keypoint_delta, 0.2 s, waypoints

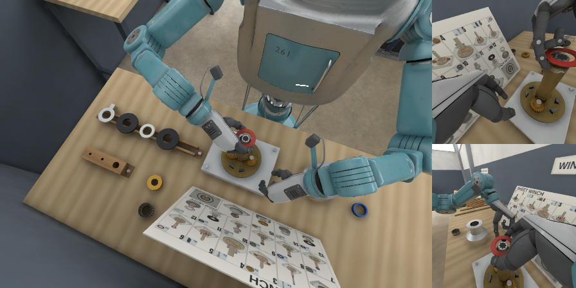R 59 526 216, 63 75 19, 29 0 -96, 26, tips 15 18 124, 15 73 125, 6 44 69. L 125 601 127, -15 87 47, 77 -20 61, 14, tips 15 -26 125, 16 -67 126, 6 -44 74. Base. Camera 725, -3 93 36, 100 4 0

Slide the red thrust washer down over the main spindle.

R500503500504500486495500514t500504500i500497500m500500500 L500500500504499503497501497t500500500i500500500m500500500 B500500500
